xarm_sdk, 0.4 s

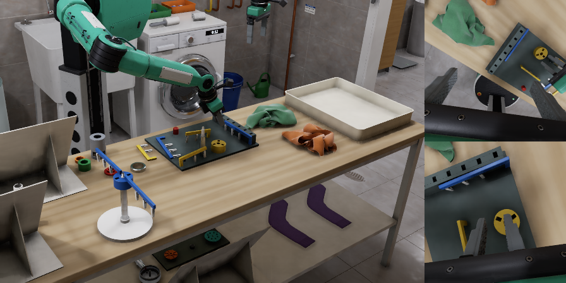R 624 -68 133, 17 41 -90, 84 -54 -8, 26. L 653 149 416, 0 0 -100, 0 -100 0, 110. Base. Camera 1459 -1650 1017, -42 77 -48, 87 50 4
right.set_servo_cartesian([624.1, -67.6, 133.5, -174.8, -25.7, 55.1])
right.set_gripper_position(199)
left.set_servo_cartesian([652.6, 149.2, 415.6, -179.9, 0.1, 0.1])
left.set_gripper_position(850)
base.move(0.0, 0.0, 0.0)

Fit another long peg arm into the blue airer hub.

right.set_servo_cartesian([602.3, 13.3, 97.1, -179.6, -29.6, 65.6])
left.set_servo_cartesian([652.7, 149.9, 415.4, -179.9, 0.1, 0.1])
base.move(-0.1, -0.1, 0.0)
